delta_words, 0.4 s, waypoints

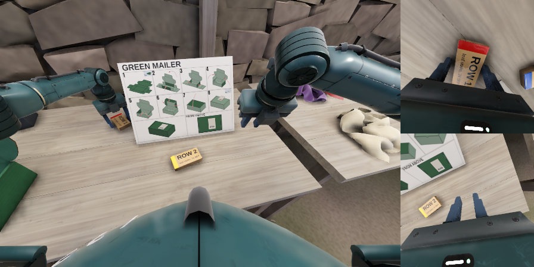R 147 259 295, 0 93 37, 100 0 1, 27. L -380 413 485, -1 100 0, 71 1 71, 72. Base. Head 0 46. Camera 1206, 0 72 70, 100 0 0

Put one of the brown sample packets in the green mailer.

R right 0 L right 0 tipaway 0 close 6 B500500500 E499500
